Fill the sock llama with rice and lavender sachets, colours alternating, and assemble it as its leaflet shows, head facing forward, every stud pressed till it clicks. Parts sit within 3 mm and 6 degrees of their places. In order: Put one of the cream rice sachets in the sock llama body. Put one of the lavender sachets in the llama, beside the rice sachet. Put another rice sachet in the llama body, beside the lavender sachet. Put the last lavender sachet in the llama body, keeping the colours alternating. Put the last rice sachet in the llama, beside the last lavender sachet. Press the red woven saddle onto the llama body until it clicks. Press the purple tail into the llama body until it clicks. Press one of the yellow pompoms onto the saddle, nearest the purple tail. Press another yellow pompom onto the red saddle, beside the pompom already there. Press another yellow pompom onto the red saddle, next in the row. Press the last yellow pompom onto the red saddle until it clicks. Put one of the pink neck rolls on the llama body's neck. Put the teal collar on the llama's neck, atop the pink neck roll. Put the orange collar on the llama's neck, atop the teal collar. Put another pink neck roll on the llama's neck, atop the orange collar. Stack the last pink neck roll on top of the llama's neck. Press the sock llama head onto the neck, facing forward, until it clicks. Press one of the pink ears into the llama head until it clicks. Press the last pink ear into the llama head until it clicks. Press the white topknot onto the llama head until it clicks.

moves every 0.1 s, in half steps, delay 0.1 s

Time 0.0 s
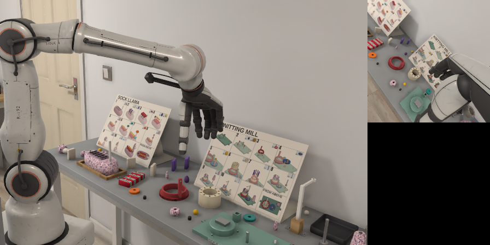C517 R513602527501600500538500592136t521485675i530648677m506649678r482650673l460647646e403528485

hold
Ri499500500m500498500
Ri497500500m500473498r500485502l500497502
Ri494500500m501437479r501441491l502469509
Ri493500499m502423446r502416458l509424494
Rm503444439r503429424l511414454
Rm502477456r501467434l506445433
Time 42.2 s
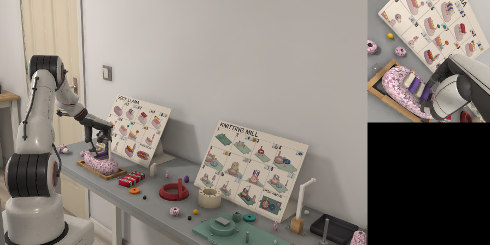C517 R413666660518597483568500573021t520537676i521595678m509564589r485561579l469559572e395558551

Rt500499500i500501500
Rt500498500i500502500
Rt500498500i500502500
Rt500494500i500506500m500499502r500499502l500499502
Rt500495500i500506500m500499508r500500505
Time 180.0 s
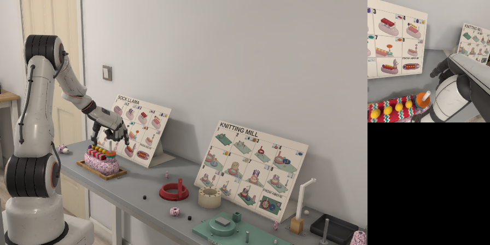C517 R426649648497597525599499516092t523491677i521645677m509562605r486557594l469556585e402540531

Rt499494499
hold
Rt499499500
Ri500501500
hold
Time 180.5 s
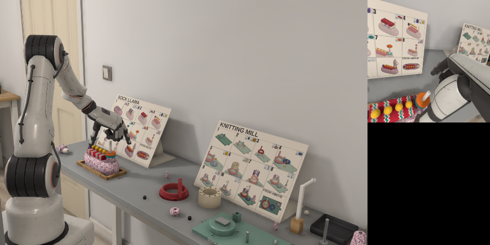C517 R426649648497597525599499516099t522485675i522648676m509562605r486557594l469556585e402540531

hold
hold
R522496483500492500500t500508502i500497501
R548494467500484500500t500513502i500492502
R572490453498478501500t500516501i500489501
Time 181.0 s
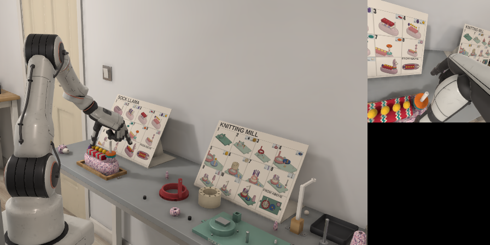C517 R431649645496597525597499522091t522491677i522645677m509562605r486557594l469556585e404538527

R585490446497474500500t500511500i500489501
R588490441497472500500t499509500i499489500
R590490439499472498500t499511500i499488500
R589490438499472498500t500512500i500489500
R581492438497474500500t500510500i500489500
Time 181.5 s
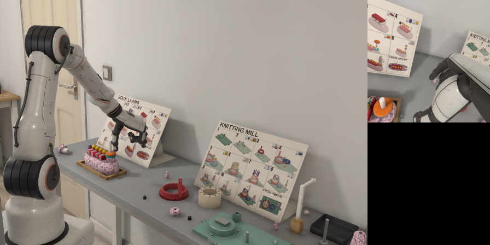C517 R454647630490597520588499548061t521510677i521625678m509562605r486557594l469556585e411532512

R569492443497476500500t500509500i500489500
R553494454500482500500t500509500i500489500
R545496457499484498500t500498500i500499500
R541496458499484498500t500503500i501496500m500500499r500500499l501500499
R538496457500486500500t500500499i500497500m500500501r499500500l501500500
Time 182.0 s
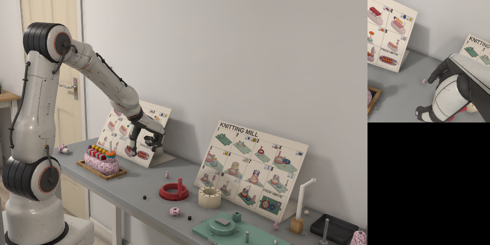C517 R469646617487598517577499563049t521517677i521615678m509562605r486557593l470556584e414530504

R535496460500488500500t500504500i500495500
R533496461500488500500t500501500i500499500m500500501r500500501
R533498458498488501500t500505500i500495500m500500498r500500499l500500499
R532498457500490503500t500500499i500499500m499500500r500500501l500499500
R533498454501488502500t500504499i500496499m500500499r500500499l500500499
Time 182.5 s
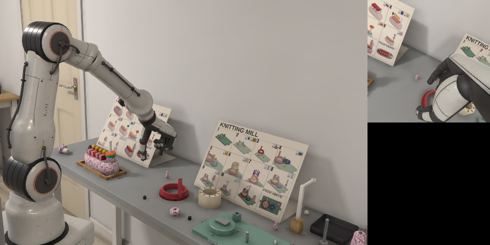C517 R478645606484598515570500571040t521523676i521608678m509562605r486557593l470556584e416530499

R533498454501488502500t499500500i500502500m500500501r500500501l500500501
R537500443501486502500t500501501
R541500429501484502500
R545500418501482502500
R546502410501478502500
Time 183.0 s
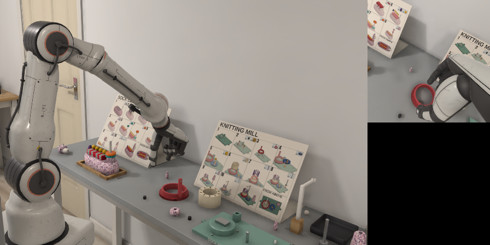C517 R489645589481597514559500580041t521524677i521609678m509562605r486557594l469556585e418529495

R546510410501476502500
R545522411501472504500
R542542418501470504500
R534566430500474503500
R523582451497480502500
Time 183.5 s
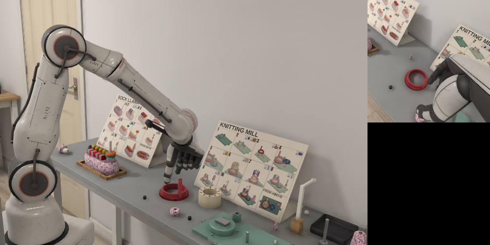C517 R500654566476596512538498592040t521524677i521610678m509562605r486557594l469556585e431532496

R513594472496482501500
R506590485497484500500
R499570493499488498500
R499540498500492497500
R497518500
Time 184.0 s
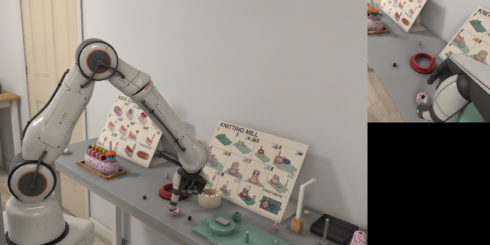C517 R502675562475596507525500597040t521524677i521610678m509562605r486557594l469556585e448540500

hold
hold
hold
hold
R497500500
R496500501
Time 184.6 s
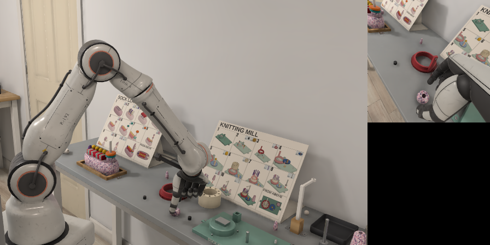C517 R502675562475597507525500597040t521524677i521610678m509562605r486557594l469556585e448540500

hold
R497498500
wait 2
R500512500t500507500i500494500
R500526500
R499530498t500506500i500494500
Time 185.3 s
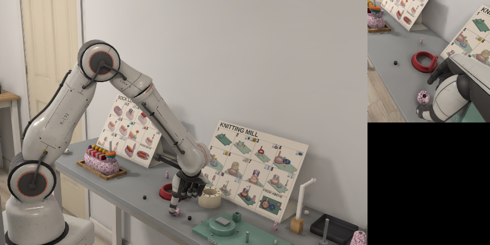C517 R502677563475597507525500597036t521527677i521607678m509562605r486557594l469556585e449542501

R499524498t500505500i500494500
R499512498t500505500i500494500
Rt500505500i500494500
Rt500505500i500494500
Rt500505500i500494500
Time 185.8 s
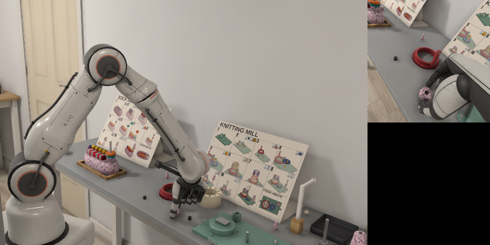C517 R502682563475597507525500597024t521535677i522598678m509562605r486557594l469556585e451543502

Rt500505500i500494500
Rt500506500i500494500
Rt500503499i500497499
R499500498498500501500t500507498i500493498m500500498r500500498l501500498
Rt501510497i501490497m500499495r500500496l501501496
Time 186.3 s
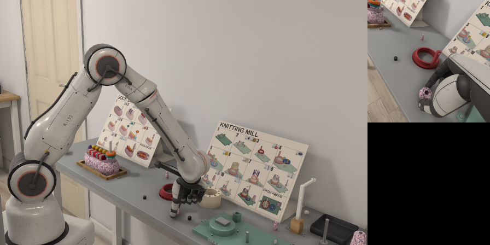C517 R502682562475597506525500597018t521538677i522593678m509562605r486557594l469556585e452543502

Rt501511497i501490497r500500496
R500494500t500512497i501489497m500500495r500500496l501501496
R500470500m500500495r500500496l501501497
R494446505500498500500r500500496l501501497
R472438529t501511498m500500496r500501496l500501497
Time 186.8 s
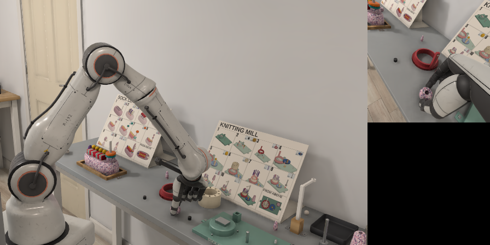C517 R502676563475597506525500597016t521539677i521593678m509561597r486557587l470557578e448541501

R448446556500496500500m500500496r500501496l500501497
R433452570499494498500
R430456576m500500496r500501496l500501497
R430458576500496500500
R431458574502496499500m500501497l500501497
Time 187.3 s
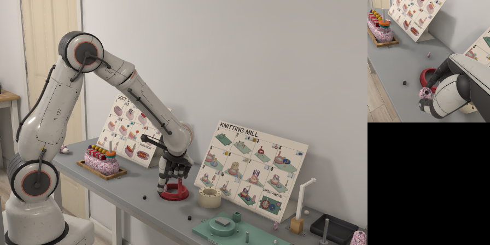C517 R485663581476597504521501598016t521539677i521593678m509561591r486558581l469559574e433535503

R430458576502496499500m500502498r499502498
R429460574502496499500
R431460574502496499500
R433460576503496500500
R433460576501494502500
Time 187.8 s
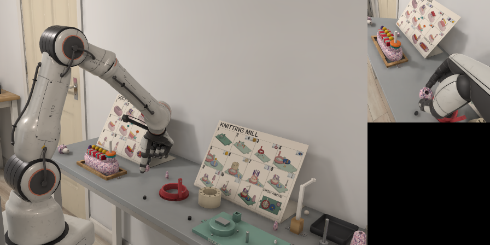C517 R466652602477597503517501598017t521539677i521593678m509563589r486560580l469560572e423532505

R434464575501492502500
R431464577502490503500
R431464577502490503500
R432464579502490503500
R434464578502490503500
